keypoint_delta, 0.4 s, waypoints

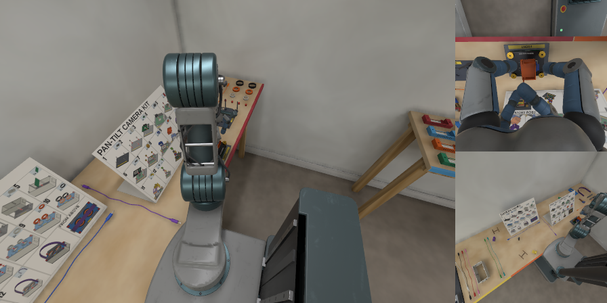R -67 595 588, 1 100 -1, -91 1 -42, 13, tips 0 -49 157, 43 0 157, 0 -17 119, -43 0 157. Base. Head -74 50. Camera 749, 0 77 64, 100 0 0

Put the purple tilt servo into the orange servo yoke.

R449502436483502484491499502t500500500i500500500m500493479r500500500 B500500499
